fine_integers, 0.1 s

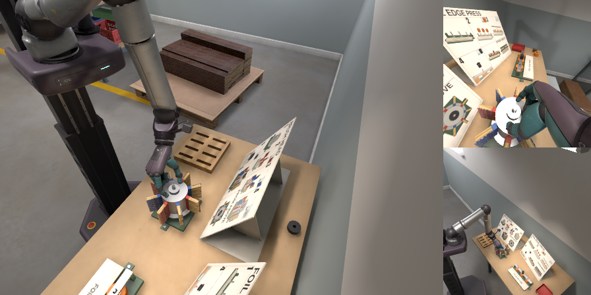R 514 35 981, 42 6 -91, 14 -99 0, 31, tips 15 15 124, 15 78 125, 6 44 72, -10 40 64, -22 40 56. Base. Camera 925 -215 1625, -46 54 -71, 74 67 3
51402,3538,98141,-30287,-2155,-6728,3110,1509,1491,12425,1517,7835,12531,631,4367,7248,-993,4014,6386,-2205,4017,5554,0,0,0

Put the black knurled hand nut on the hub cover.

51517,3644,100570,-30287,-2152,-6727,3087,1492,1502,12426,1516,7898,12532,632,4383,7313,-993,4014,6586,-2155,4008,5753,-3,3,0
